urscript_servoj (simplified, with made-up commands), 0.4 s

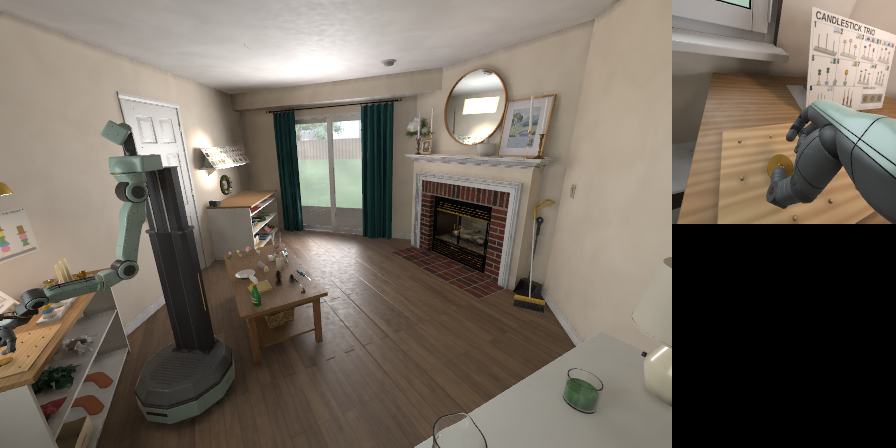R joints 20 13 86 -31 -69 83, 622 -284 58, 38 -1 -93, -2 -100 0, 32, tips 21 21 132, 21 91 133, 8 52 89, -14 48 79. Torso joints 685. Base. Camera 1353 1292 853, -94 -16 -29, -15 99 -4
servoj([0.3454, 0.2187, 1.5002, -0.5370, -1.2007, 1.4409])
rq_move(184)
set_thumb([0.021, 0.021, 0.132])
set_index([0.021, 0.091, 0.133])
set_middle([0.008, 0.052, 0.089])
set_ring([-0.014, 0.048, 0.079])
set_torso([0.685])
set_base([0.000, 0.000, 0.0000])

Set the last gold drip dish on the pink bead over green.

servoj([0.3469, 0.2174, 1.4893, -0.5373, -1.1883, 1.4467])
set_middle([0.008, 0.053, 0.089])
